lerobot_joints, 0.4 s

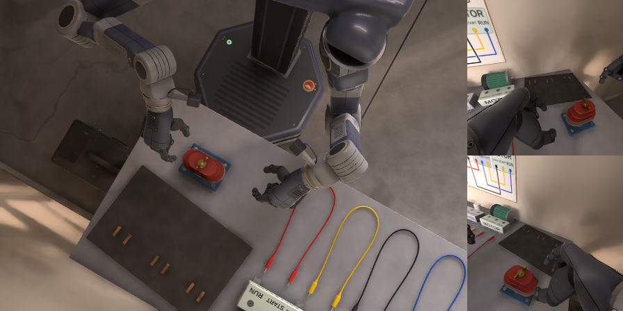R joints 34 63 -68 123 45 -91 76, 428 -22 203, -1 40 -92, 100 3 0, 32, tips 15 14 124, 15 79 126, 6 44 74, -10 41 66, -21 39 60. L joints 48 26 -22 126 55 -108 25, 404 192 192, -1 -57 -82, -100 0 2, 25, tips 15 -19 124, 15 -75 126, 7 -44 74, -10 -40 66, -22 -39 60. Torso joints 598. Base. Camera 495 170 1440, -9 -5 -99, -49 87 0
{"right_j1.pos": 33.8, "right_j2.pos": 62.6, "right_j3.pos": -67.6, "right_j4.pos": 122.9, "right_j5.pos": 44.6, "right_j6.pos": -91.2, "right_j7.pos": 76.1, "right_grip.pos": 33, "right_thumb_x.pos": 15.1, "right_thumb_y.pos": 14.4, "right_thumb_z.pos": 124.2, "right_index_x.pos": 15.2, "right_index_y.pos": 79.4, "right_index_z.pos": 125.7, "right_middle_x.pos": 5.7, "right_middle_y.pos": 43.6, "right_middle_z.pos": 74.3, "right_ring_x.pos": -10.2, "right_ring_y.pos": 40.7, "right_ring_z.pos": 65.6, "right_little_x.pos": -21.4, "right_little_y.pos": 38.9, "right_little_z.pos": 59.9, "left_j1.pos": 47.8, "left_j2.pos": 26.0, "left_j3.pos": -22.3, "left_j4.pos": 125.6, "left_j5.pos": 55.0, "left_j6.pos": -108.2, "left_j7.pos": 25.4, "left_grip.pos": 26, "left_thumb_x.pos": 15.4, "left_thumb_y.pos": -19.0, "left_thumb_z.pos": 124.2, "left_index_x.pos": 14.8, "left_index_y.pos": -75.0, "left_index_z.pos": 125.6, "left_middle_x.pos": 6.7, "left_middle_y.pos": -43.7, "left_middle_z.pos": 73.6, "left_ring_x.pos": -10.2, "left_ring_y.pos": -40.2, "left_ring_z.pos": 65.9, "left_little_x.pos": -21.7, "left_little_y.pos": -38.7, "left_little_z.pos": 59.6, "t1.pos": 597.6, "forward.pos": 0.0, "left.pos": 0.0, "turn_left.pos": 0.0}

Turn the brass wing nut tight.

{"right_j1.pos": 51.0, "right_j2.pos": 49.9, "right_j3.pos": -63.7, "right_j4.pos": 127.2, "right_j5.pos": 51.9, "right_j6.pos": -82.5, "right_j7.pos": 65.2, "right_grip.pos": 34, "right_thumb_x.pos": 15.0, "right_thumb_y.pos": 14.4, "right_thumb_z.pos": 124.2, "right_index_x.pos": 15.2, "right_index_y.pos": 79.6, "right_index_z.pos": 125.5, "right_middle_x.pos": 6.2, "right_middle_y.pos": 43.6, "right_middle_z.pos": 74.0, "right_ring_x.pos": -10.2, "right_ring_y.pos": 40.8, "right_ring_z.pos": 65.0, "right_little_x.pos": -21.1, "right_little_y.pos": 39.0, "right_little_z.pos": 59.4, "left_j1.pos": 47.8, "left_j2.pos": 26.0, "left_j3.pos": -22.3, "left_j4.pos": 125.5, "left_j5.pos": 54.9, "left_j6.pos": -108.2, "left_j7.pos": 25.3, "left_grip.pos": 26, "left_thumb_x.pos": 15.6, "left_thumb_y.pos": -19.7, "left_thumb_z.pos": 124.2, "left_index_x.pos": 14.7, "left_index_y.pos": -75.1, "left_index_z.pos": 125.6, "left_middle_x.pos": 6.6, "left_middle_y.pos": -43.7, "left_middle_z.pos": 73.7, "left_ring_x.pos": -10.2, "left_ring_y.pos": -40.1, "left_ring_z.pos": 65.8, "left_little_x.pos": -21.5, "left_little_y.pos": -38.7, "left_little_z.pos": 59.7, "t1.pos": 597.7, "forward.pos": 0.1, "left.pos": 0.1, "turn_left.pos": 0.0}
